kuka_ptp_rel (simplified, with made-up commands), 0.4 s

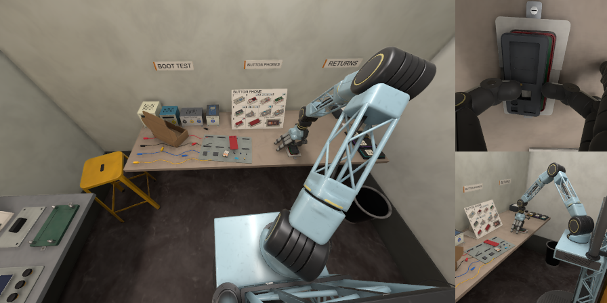R joints 42 47 18 101 -22 36 -98, 658 -319 820, 1 1 -100, 5 100 1, 26, tips 0 -25 153, 30 104 172, 0 24 157, -30 105 171. Torso joints 494. Camera 12 197 1638, 61 -6 -79, -9 -100 0

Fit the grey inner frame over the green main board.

PTP_REL {A1 0.51, A2 -1.84, A3 0.69, A4 0.51, A5 0.53, A6 1.27, A7 -0.33}
GRIP(33.0)
SET_thumb({thumb_x 0.0, thumb_y -2.6, thumb_z 0.8})
SET_index({index_x 0.0, index_y 18.6, index_z -13.0})
SET_middle({middle_x 0.0, middle_y 6.8, middle_z 1.5})
SET_ring({ring_x 0.0, ring_y 17.7, ring_z -12.6})
